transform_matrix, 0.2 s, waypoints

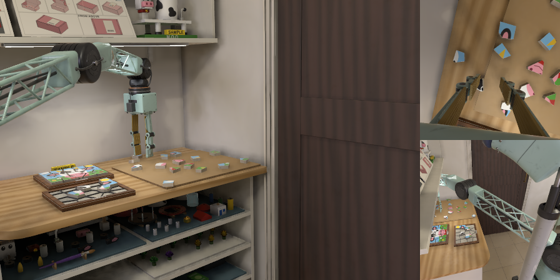R 914 665 58, 0 0 -100, 17 -98 0, 63. Base. Camera 7 -884 425, 62 76 -18, 77 -64 -3
matrix: 0.985 0.174 0.003 0.914 0.174 -0.985 0.002 0.665 0.003 -0.002 -1.000 0.058; gripper: 0.063
base: 0.000 0.000 0.000

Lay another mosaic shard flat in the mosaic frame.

matrix: 0.985 0.174 0.001 0.914 0.174 -0.985 0.002 0.665 0.002 -0.002 -1.000 0.058
base: 0.023 0.000 0.000
